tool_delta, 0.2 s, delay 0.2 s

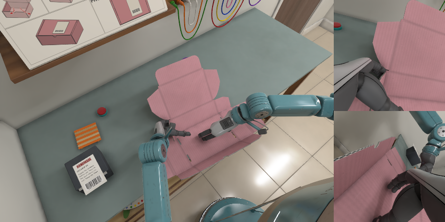R 173 729 334, -15 96 26, -90 -2 -44, 73, tips 15 3 124, 21 90 125, 4 91 125. L 31 694 341, 74 57 36, 63 -39 -67, 94, tips 15 8 124, 21 -102 125, 4 -101 125. Base. Camera 1547, -2 86 52, 100 2 0

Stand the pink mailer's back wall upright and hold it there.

R504494512503501499485t501503500i501492501m500499500 L486520510524512539499t500500500i501502501m500500500 B500500500
